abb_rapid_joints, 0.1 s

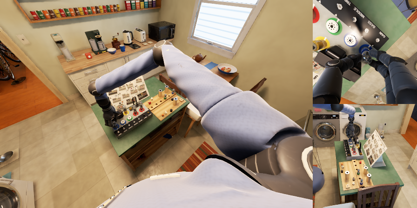R joints 90 2 -113 91 -65 0 30, 684 188 967, -3 2 -100, -85 52 3, 15, tips 0 -18 176, 15 20 178, -15 20 178. Torso joints 917. Base. Head -17 49. Camera 150 -9 1732, 62 -20 -76, -29 -96 1
MoveAbsJ [89.5,1.8,-113.5,90.6,-65.2,0.2,30.1], vmax, fine, tool0;
g_MoveTo 15.4;
Set_thumb [0.0,-17.9,175.9];
Set_index [15.2,20.2,177.7];
Set_middle [-15.2,19.8,177.6];
Set_torso [916.7];
Set_base [0.0,0.0,0.0];
Set_head [-16.9,48.5];

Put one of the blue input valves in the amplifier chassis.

MoveAbsJ [89.6,1.8,-113.4,90.7,-65.3,0.2,30.1], vmax, fine, tool0;
g_MoveTo 17.5;
Set_thumb [0.0,-19.5,175.9];
Set_index [15.2,22.3,177.8];
Set_middle [-15.2,21.8,177.6];
